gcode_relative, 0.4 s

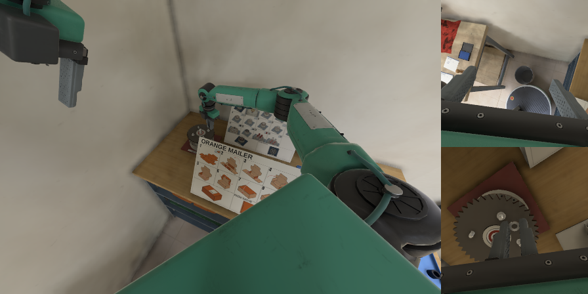R 719 -314 149, -1 -1 -100, -96 -27 1, 15. L 379 99 619, 10 59 -80, 64 -66 -40, 110. Base. Head -30 49. Camera 124 -41 715, 57 -33 -75, -50 -87 0

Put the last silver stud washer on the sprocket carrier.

T1 G91 G1 X69.2 Y40.7 Z-13.7 A0.2 B0.0 C-7.4 S8.9
T2 G91 G1 X0.2 Y0.4 Z-0.1
